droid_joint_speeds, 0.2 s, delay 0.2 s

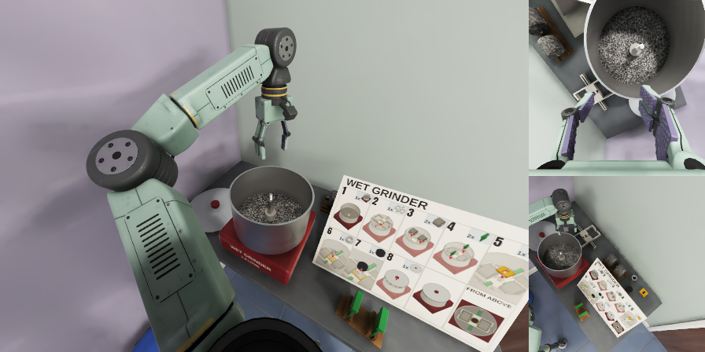R joints -45 113 67 86 66 112 100, 712 -22 315, 0 -1 -100, -50 87 -1, 72. Torso joints 618. Base. Camera 242 1 580, 78 0 -62, 1 -100 0

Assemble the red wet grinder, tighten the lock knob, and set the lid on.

[0.27, -0.03, 0.27, -0.72, 0.29, -0.02, 0.29, 0.40, 0.000, 0.000, 0.000, 0.00]
